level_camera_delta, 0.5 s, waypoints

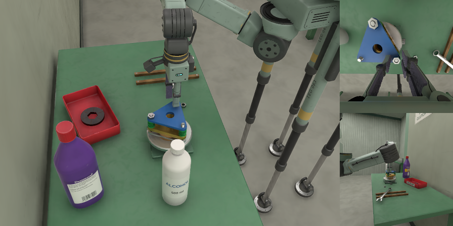R 27 673 692, 0 100 0, -19 0 98, 27. Base. Camera 816, 1 73 68, 100 -2 0

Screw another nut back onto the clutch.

R504500496500377500500 B500500500
